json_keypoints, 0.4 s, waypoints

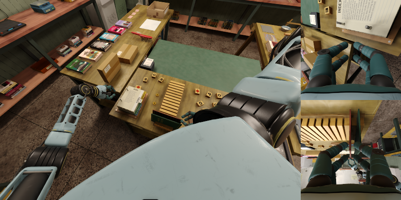R 174 -309 157, 55 44 -71, -63 78 0, 12, tips 18 -14 131, 19 14 131, -19 14 131, -19 -14 131. L 596 2 148, 27 -54 -80, -63 53 -57, 11, tips 19 13 131, 19 -14 131, -19 -14 131, -19 14 131. Base. Head -30 60. Camera 111 -35 739, 43 -25 -87, -50 -87 0
{"right": {"points": [107.5, -361.7, 242.1, 183.9, -321.1, 157.4, 164.0, -296.3, 157.4], "thumb": [18.5, -14.0, 131.1], "index": [18.6, 14.0, 130.8], "middle": [-18.6, 14.1, 131.0], "ring": [-18.6, -14.3, 131.1]}, "left": {"points": [563.0, 66.7, 244.0, 586.1, 10.0, 139.6, 605.5, -6.2, 157.3], "thumb": [18.6, 13.4, 131.1], "index": [18.6, -13.7, 130.8], "middle": [-18.6, -13.7, 130.8], "ring": [-18.6, 13.6, 130.9]}, "base": [0.0, 0.0, 0.000], "head": [-0.524, 1.047]}

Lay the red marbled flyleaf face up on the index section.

{"right": {"points": [130.0, -346.1, 216.6, 206.4, -305.7, 131.8, 186.5, -280.8, 131.7], "thumb": [18.5, -13.6, 130.6], "index": [18.6, 13.5, 130.8], "middle": [-18.6, 14.0, 130.9], "ring": [-18.6, -13.7, 131.1]}, "left": {"points": [563.4, 67.2, 244.0, 586.6, 10.4, 139.7, 605.8, -5.6, 157.2], "thumb": [18.6, 12.7, 131.0], "index": [18.6, -13.8, 131.3], "middle": [-18.6, -13.9, 131.3], "ring": [-18.6, 13.7, 131.3]}, "base": [-0.1, 0.1, 0.000]}
